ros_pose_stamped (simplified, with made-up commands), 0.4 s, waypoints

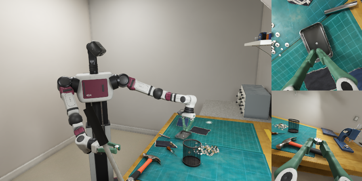R 624 72 124, 61 79 0, 79 -61 0, 20. L 367 595 50, 11 -20 -97, -87 -50 0, 1. Camera 1490 -12 600, -95 22 -21, 23 97 -4
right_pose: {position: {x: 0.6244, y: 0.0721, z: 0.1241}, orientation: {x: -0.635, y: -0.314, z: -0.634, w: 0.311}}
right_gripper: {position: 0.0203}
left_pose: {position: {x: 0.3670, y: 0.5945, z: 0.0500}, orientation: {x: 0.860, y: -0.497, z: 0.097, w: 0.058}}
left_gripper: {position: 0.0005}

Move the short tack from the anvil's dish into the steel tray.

right_pose: {position: {x: 0.6243, y: 0.0728, z: 0.1239}, orientation: {x: -0.635, y: -0.315, z: -0.633, w: 0.312}}
right_gripper: {position: 0.0000}
left_pose: {position: {x: 0.3669, y: 0.5945, z: 0.0260}, orientation: {x: 0.860, y: -0.497, z: 0.098, w: 0.058}}
left_gripper: {position: 0.0002}
